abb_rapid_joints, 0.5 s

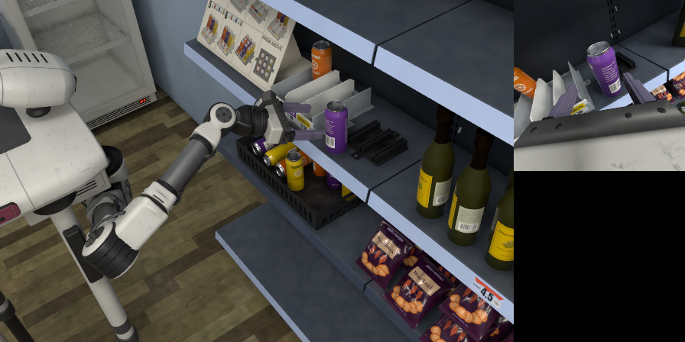R joints 109 110 -60 122 -110 50 62, 695 -283 457, 91 -29 -31, -33 -94 -10, 83. Torso joints 498. Base. Camera 90 -1113 1259, 35 65 -68, 83 -55 -11
MoveAbsJ [109.2,110.3,-60.1,122.4,-109.7,49.7,61.7], vmax, fine, tool0;
g_MoveTo 83.1;
Set_torso [497.7];
Set_base [0.0,0.0,0.0];

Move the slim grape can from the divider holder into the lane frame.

MoveAbsJ [90.8,111.0,-63.8,117.1,-127.7,81.6,77.4], vmax, fine, tool0;
